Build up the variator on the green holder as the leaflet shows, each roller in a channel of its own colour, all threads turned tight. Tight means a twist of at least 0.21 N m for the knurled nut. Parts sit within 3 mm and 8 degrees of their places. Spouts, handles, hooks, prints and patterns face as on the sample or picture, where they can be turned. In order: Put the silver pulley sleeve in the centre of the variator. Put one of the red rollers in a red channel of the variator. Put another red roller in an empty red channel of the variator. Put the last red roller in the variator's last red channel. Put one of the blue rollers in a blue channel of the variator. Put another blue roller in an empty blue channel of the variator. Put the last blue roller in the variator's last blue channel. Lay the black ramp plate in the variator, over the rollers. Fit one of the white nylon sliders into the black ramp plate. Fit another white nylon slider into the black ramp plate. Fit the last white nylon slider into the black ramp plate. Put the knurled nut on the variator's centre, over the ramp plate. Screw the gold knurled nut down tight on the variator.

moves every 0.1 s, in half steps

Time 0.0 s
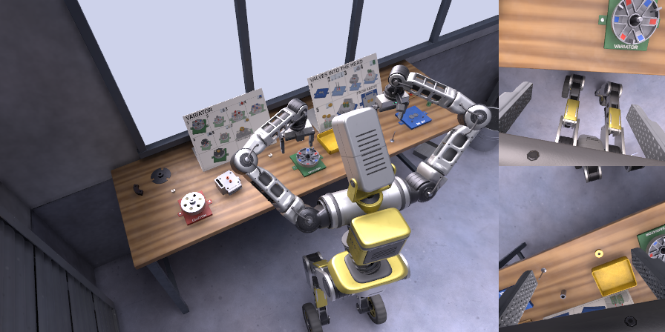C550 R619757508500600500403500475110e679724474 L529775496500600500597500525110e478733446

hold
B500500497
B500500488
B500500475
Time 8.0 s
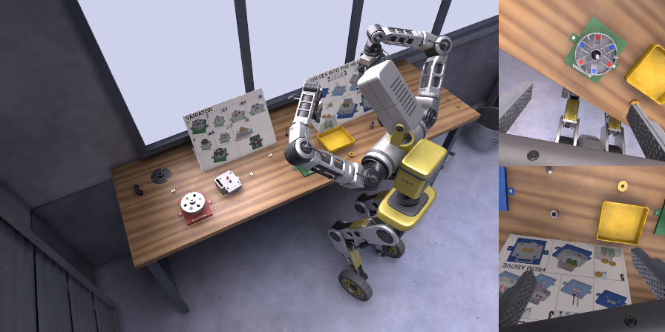C550 R616757580500600500430500429110e684724581 L545775523500600500570500571110e527733454

R504516502500502500497 L488500496500494500500
R509534504 L471500492500488500500
R516564507500504500489e521538527 L446500484500478500500
R521590511500508500479e527560540 L425500478500470500500
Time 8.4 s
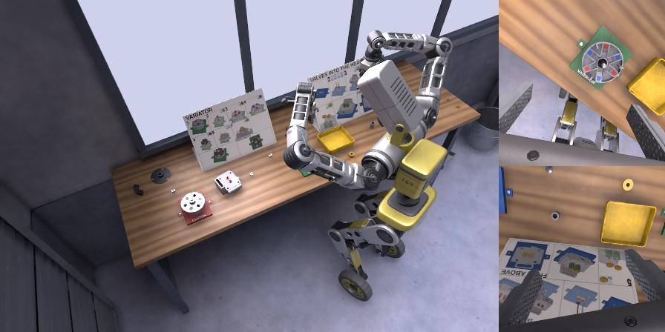C550 R618767581500600500428500431086e687728584 L536775521500600500561500579110e526735452

R523608511500510500500 L411500473500464500500
R526614512500510500489 L404500470500462500500
R528614511499510498500 L402500471500460500500
R529614513500510500489 L403500472498460501500e497510483
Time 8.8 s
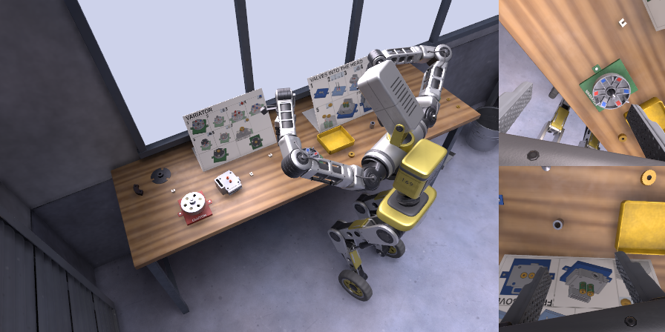C550 R624791584500600500423500436064e694742591 L516775515500600501536499593110e524739445

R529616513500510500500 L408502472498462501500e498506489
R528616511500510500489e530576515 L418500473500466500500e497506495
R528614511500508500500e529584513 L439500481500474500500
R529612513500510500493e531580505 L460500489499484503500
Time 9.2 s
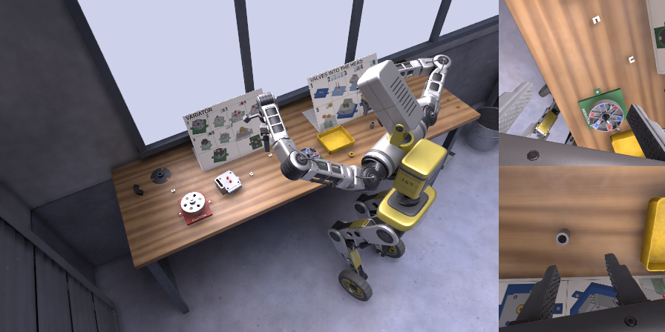C550 R630817586500600500419500442046e701759594 L500775510501600500514500599110e523740444

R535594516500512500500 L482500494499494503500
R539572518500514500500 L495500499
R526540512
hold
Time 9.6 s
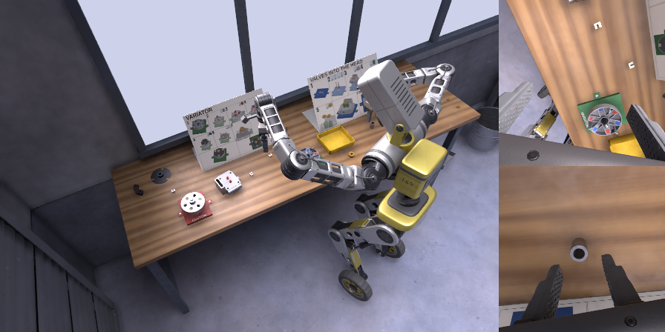C550 R636829589500600500414500448046e708769592 L499775509500600500513500599110e523740444

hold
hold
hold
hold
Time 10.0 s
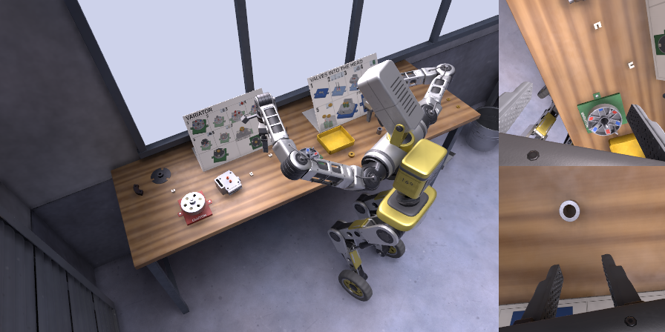C550 R636829589500600500415500448046e708769592 L499775510500600500513500599110e523740444

R500490500
R500476500
R500454500
R500440500
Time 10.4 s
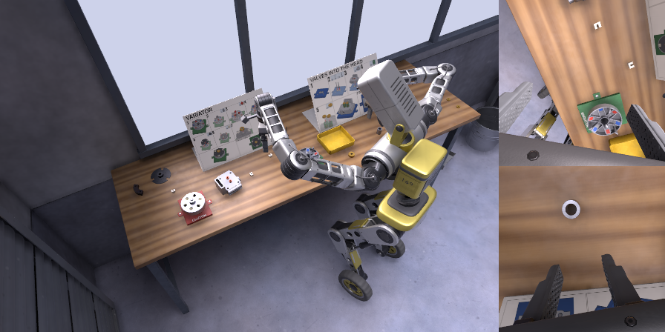C550 R636822589500600500415500448046e708768591 L499775510500600500513500599110e523740444

R500440500
R500452500
R500474500
hold
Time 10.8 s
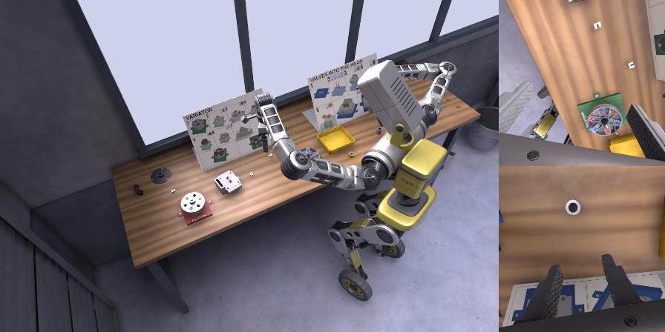C550 R636814589500600500415500448046e708767591 L499775510500600500513500599110e523740444

hold
R500500500
B499500500
B491500493
B479500482
B472501476
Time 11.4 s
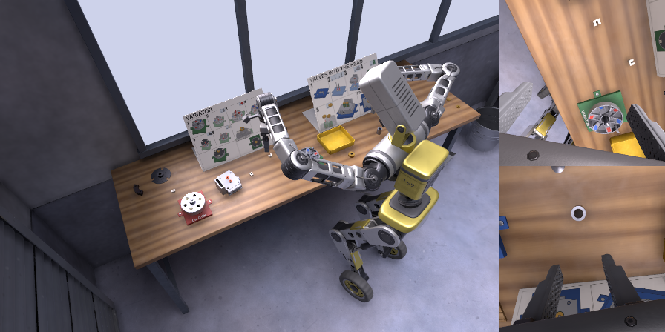C550 R641814586500600500413500450046e713767587 L502776510500600500515500599110e525740444

B476501480
hold
hold
hold
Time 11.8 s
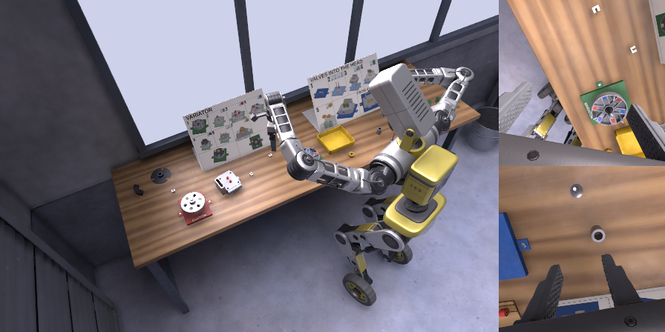C550 R650814581500600500412500453046e721767579 L508775510500600500519500598110e528740444

hold
hold
hold
R496512498
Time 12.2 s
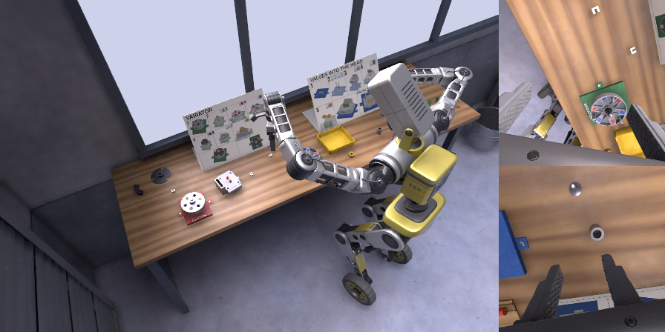C550 R649814581500600500412500453046e721767580 L507775510500600500519500598110e528740444

R493524493
R486546485
R481564481
R479560480
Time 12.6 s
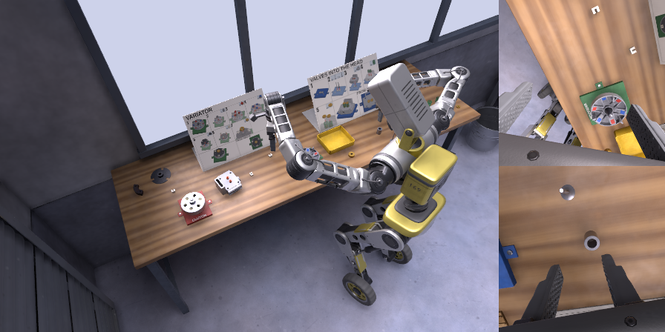C550 R647823579500600500412500453046e718767582 L507775510500600500519500598110e528740444

R480544482
R488524488
hold
hold
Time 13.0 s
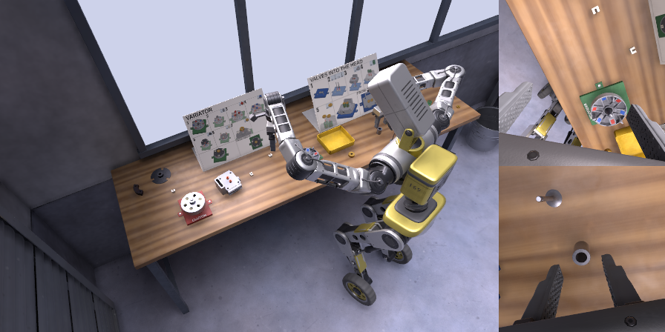C550 R644830576500600500412500453046e715766584 L507775510500600500519500598110e528740444

hold
R500510500
R502522499
R502530499
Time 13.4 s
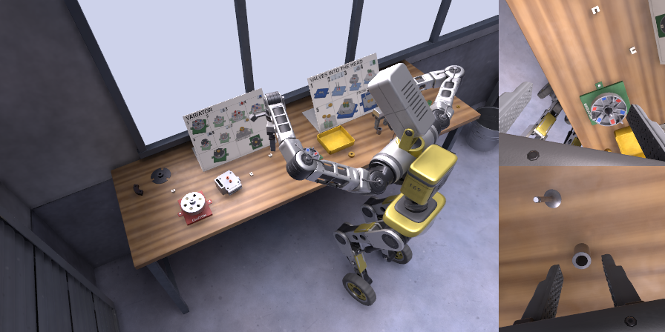C550 R644833576500600500412500453046e715767584 L507775510500600500519500598110e528740444

R502532499
R500526500
R500518500
hold
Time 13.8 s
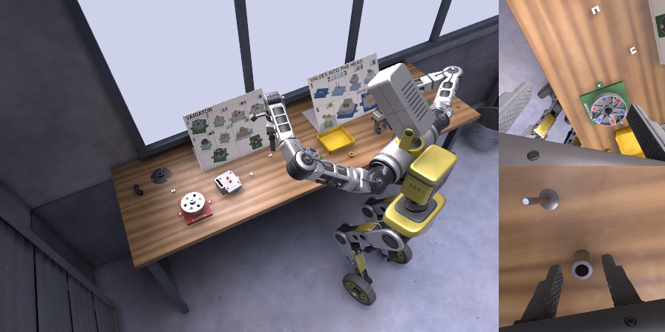C550 R644838576500600500412500453046e714768584 L507775510500600500519500598110e528740444

R500502500
hold
R500500500500500500460
R500500500500500500460
R500500500500500500461
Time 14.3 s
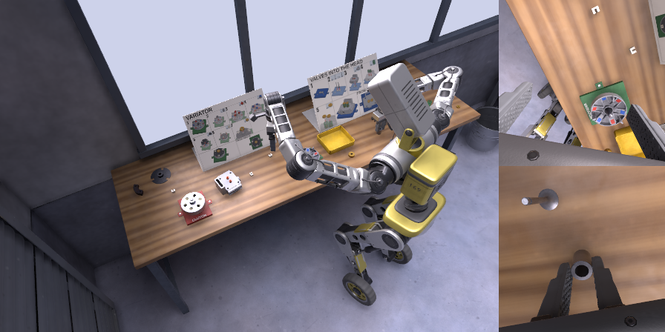C550 R644838576500600500412500453023e714768585 L507775510500600500519500598110e528740444

hold
hold
hold
R500488500
R500472500
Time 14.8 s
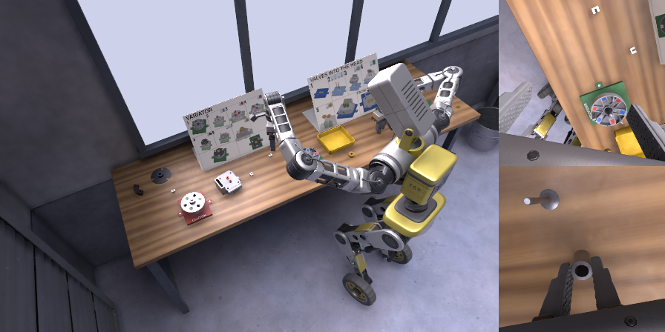C550 R644837576500600500412500453023e714768584 L507775510500600500519500598110e528740444

R500446500
R500424500
R493416497500504500500
R484420493500510500500
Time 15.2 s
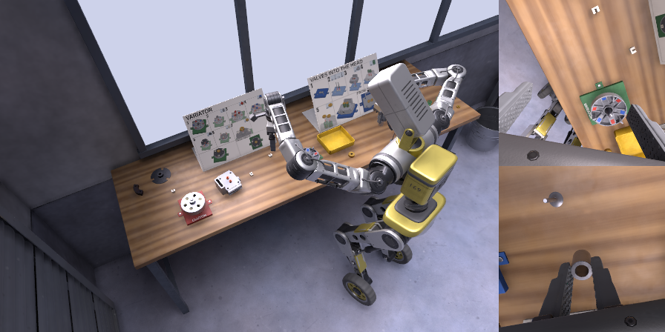C550 R644822576500600500411500454023e716765583 L507775510500600500519500598110e528740444

R462438483500522500500
R439458474500536500500
R416478462500550500500
R399492454500560500500e378438523
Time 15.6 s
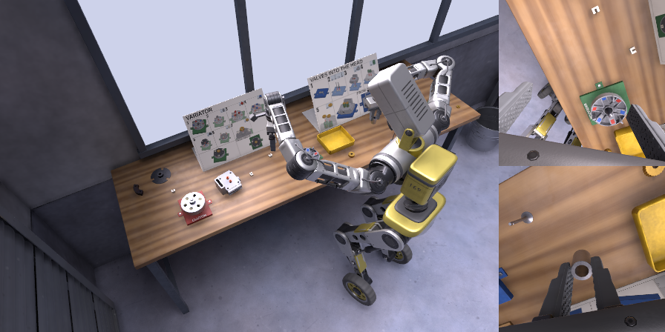C550 R629812569500600500401500483023e701756588 L507775510500600500519500598110e528740444

R390500450500564500500e366440511
R387500449501566502500e366452500
R389502448501568502500e371464488
R389500448499568503500e375468476
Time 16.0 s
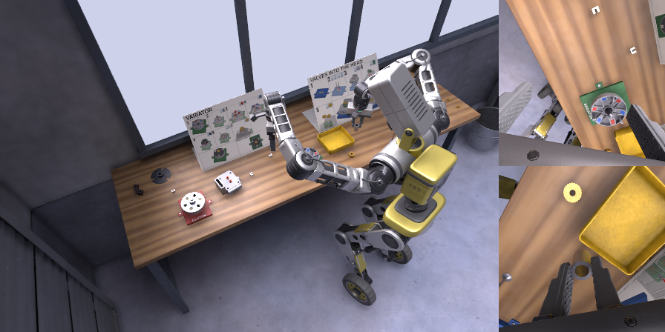C550 R605812558501600501405501532023e672745589 L507775510500600500519500598110e528740444

R388500451499566503500e380476465
R388500451501566502500e385482458
R388502451501568502500e389490448
R388500451501568502500e394494441
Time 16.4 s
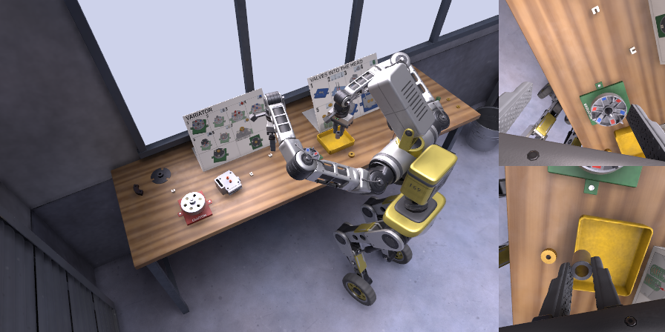C550 R581812548501600500432500573023e646741580 L507775510500600500519500598110e528740444

R388500451499566503500e399502435
R388502451499566503500e407508428
R393502455501564502500
R401500457501560502500
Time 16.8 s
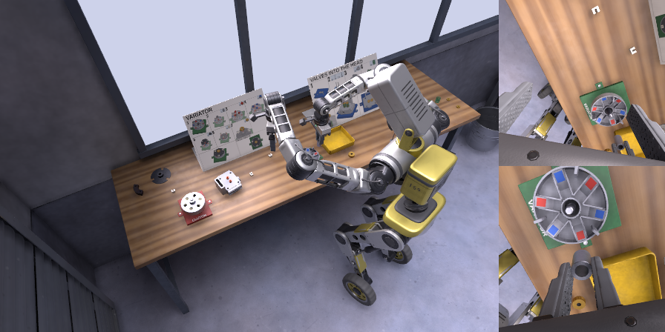C550 R558812537501600500473500596023e625742564 L507775510500600500519500598110e528740444

R422502468501548502500
R445506479501532502500
R471506492501518502500
R490506499
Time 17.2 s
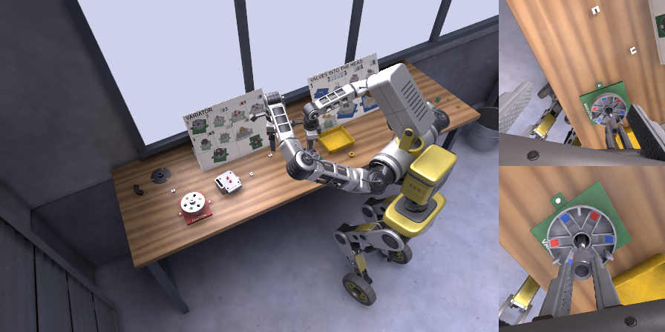C550 R548813533500600500494500600023e616747554 L507775510500600500519500598110e528740444

R497504502
R499504503
hold
hold
hold
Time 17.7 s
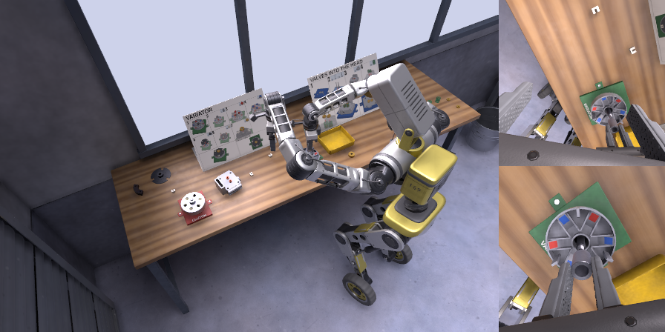C550 R548814533500600500494500600023e616747554 L507775510500600500519500598110e528740444

R495506499
R492514498
R493524500
R497532499
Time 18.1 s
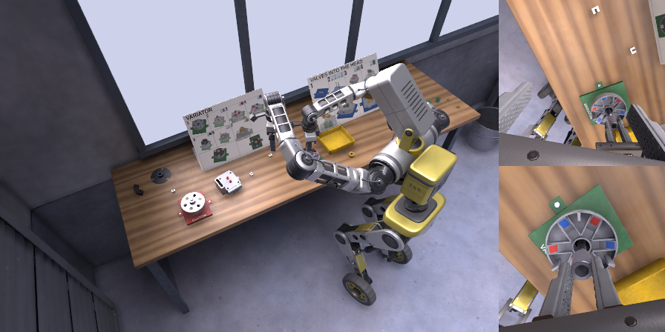C550 R546817533500600500494500600023e614749553 L507775510500600500519500598110e528740444

R500536500
R500536500
R500536500
R500536500
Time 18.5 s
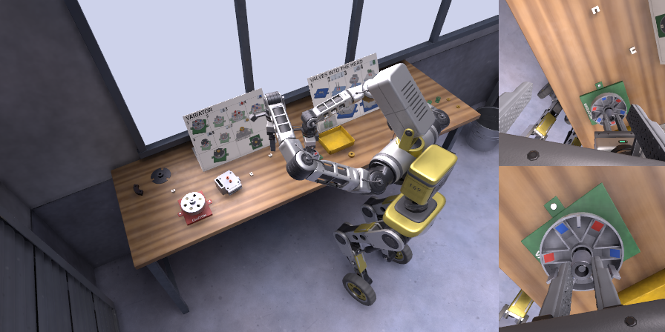C550 R546825533500600500494500600023e613753554 L507775510500600500519500598110e528740444

R500534500
R500530500
R500522500
R500514500
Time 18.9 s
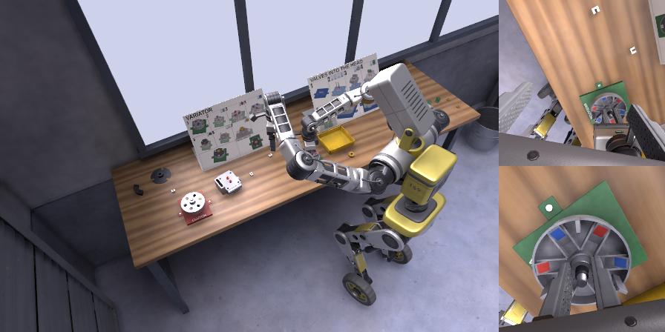C550 R547831533500600500494500600023e612756554 L507775510500600500519500598110e528740444

hold
hold
hold
R500500500500500500511
R500498500
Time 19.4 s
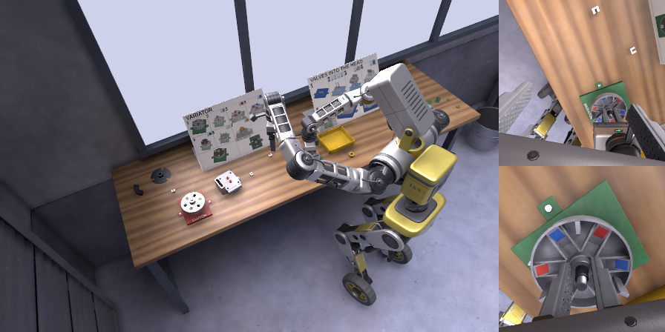C550 R547832533500600500494500600024e612757554 L507775510500600500519500598110e528740444

R500490500
R500478500
R500458500
R500440500
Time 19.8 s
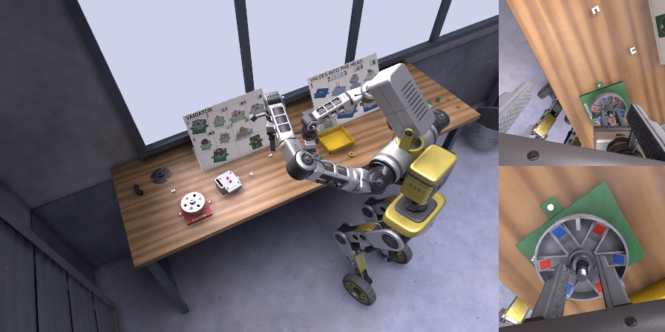C550 R546827533500600500494500600034e613754554 L507775510500600500519500598110e528740444

R507434503500502500500
R518438506498504501500
R544454518500510500500e539452530
R574472530499516498500e560446548
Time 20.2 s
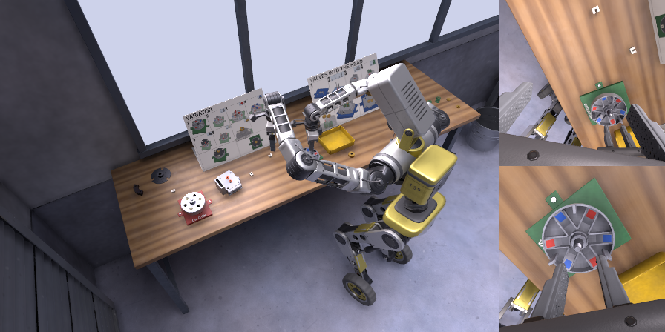C550 R551815534500600500498500600034e618746557 L507775510500600500519500598110e528740444

R598488541499522498500
R610496545500524500500
R611500544500524500500
R602502541499522498500
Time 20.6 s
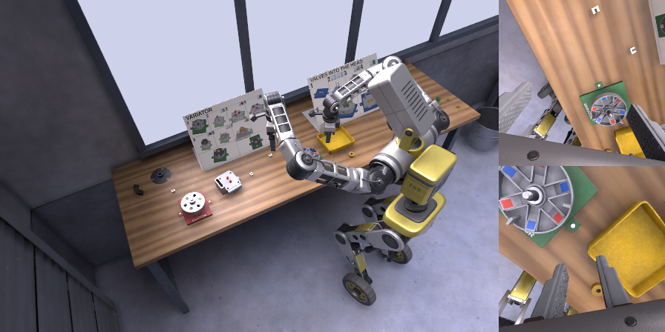C550 R573813543499600500515500599034e637735570 L507775510500600500519500598110e528740444

R577502530499516498500
R549502519501510497500
R522500510502506499500
R507500503
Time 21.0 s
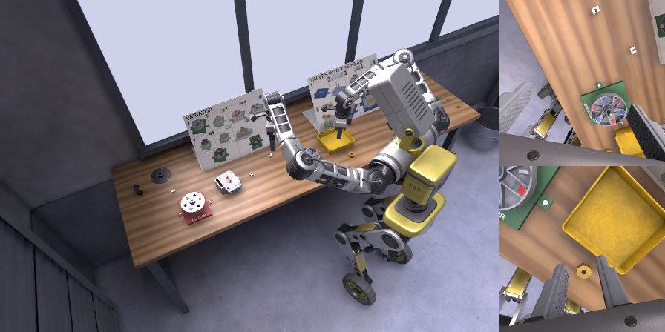C550 R585813548500600500523500597034e647733575 L507775510500600500519500598110e528740444

hold
hold
B502500505
B506500519
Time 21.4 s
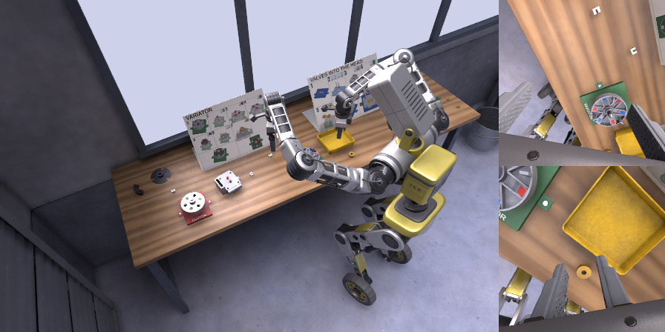C550 R584813548500600500522500597034e647733575 L507775509500600500518500598110e528740444

B511500537
L496502498 B515501551
R497500499 B517501555
B515501548
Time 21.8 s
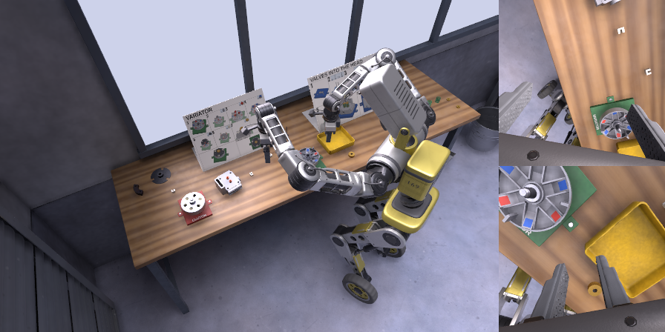C550 R569813542500600500508500600034e629733578 L498776493500600500503500600110e529740432

B510500533
L503498501
R503500501 L504498502
hold
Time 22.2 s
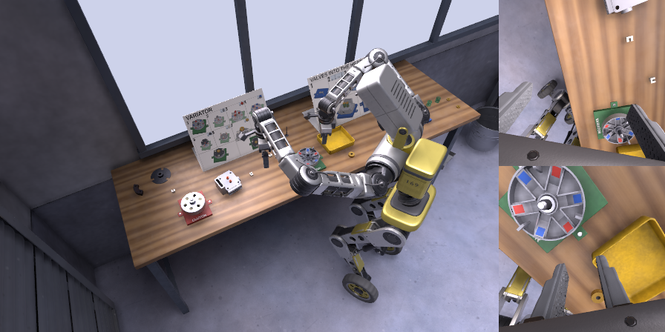C550 R565813541500600500504500600034e621733579 L497775488500600500499500600110e530740427

hold
hold
hold
R501500502
R512500512500504500500
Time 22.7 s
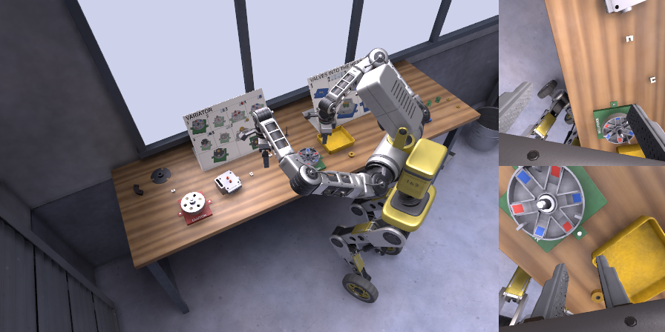C550 R566813541500600500504500600034e621733579 L497775489500600500499500600110e530740428

R527500526500508500500
R548500548500514500500
R568502569500518500500
R581502582500522500500
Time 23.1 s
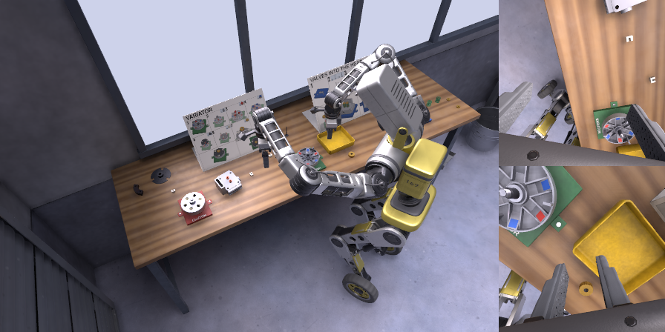C550 R575813551499600500514500599034e633732586 L497775489500600500499500600110e530740428

R587502585499524498500
R588502587499524498500e616534551
R588502587502524499500e622566554
R590502586502524499500e624586546
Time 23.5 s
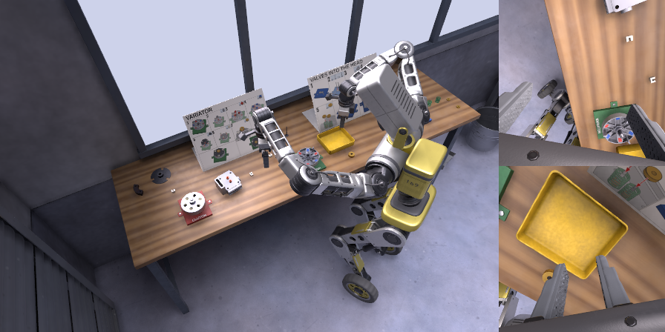C550 R594814569499600500531501595034e658740598 L497775489500600500499500600110e530740428

R590502586501526497500e626592531
R592502585501526497500e624588511
R594502581502524499500
R597502579502524499500
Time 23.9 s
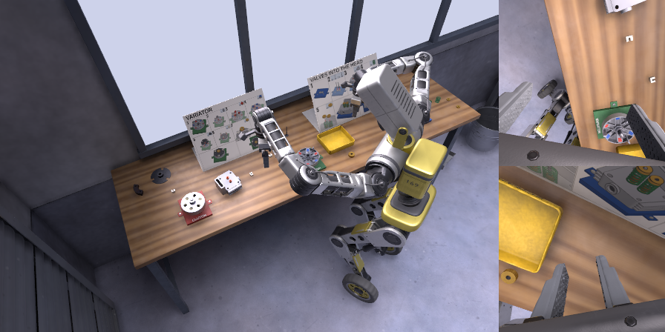C550 R614814586499600499548501588034e685759600 L497775489500600500499500600110e530740428

R598502576501524497500
R599502573501524497500
R602502571502526499500
R605502569502526499500
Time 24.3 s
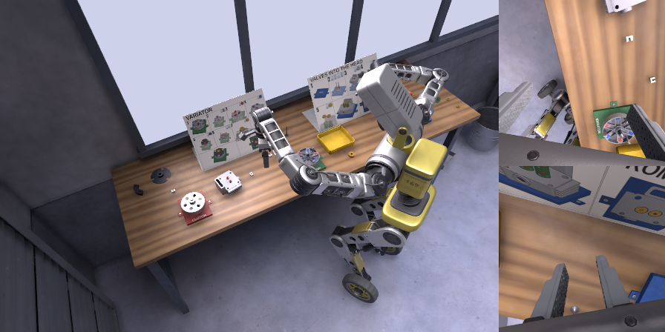C550 R632814600499600499561501579034e705779592 L497775489500600500499500600110e530740428

R607502568501524497500e553550449
R607502568501524497500e550522448
R607500568501526497500e548496452
R607500568501526497500e543484455
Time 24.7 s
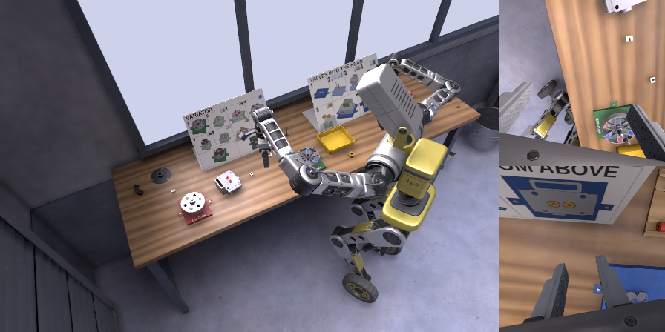C550 R658815615499600500577501564034e716785580 L497775489500600500499500600110e530740428

R605500569501524497500e535472462
R605500569502524499500e530456468
R604502567502524499500e520456479
R594506562502522499500e512470486
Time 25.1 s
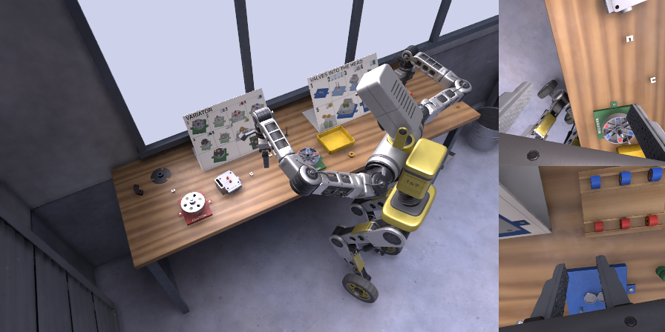C550 R678816628499600500586501551034e722778573 L497776489500600500499500600110e530740428

R579518553502518499500e504484495
R556534538502514499500e501500497
R535546523502508499500
R517556513
